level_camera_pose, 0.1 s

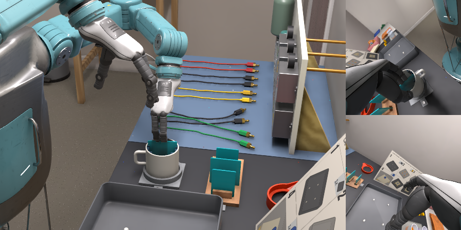R -86 424 823, 0 100 0, 87 0 -49, 96, tips 15 -12 123, 21 106 124, 4 106 125. L -27 676 1084, 1 100 9, 10 -9 99, 31, tips 15 -23 125, 22 -70 125, 4 -69 124. Base. Camera 788, 0 50 87, 100 0 0
R479606456500600500587500451096t500500500i500500500m500500500 L493669521501600509510491599031t500500500i500500500m500500500 B500500500

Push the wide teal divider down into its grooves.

L493673522501600510510490599034t500501500i500499500m500495502
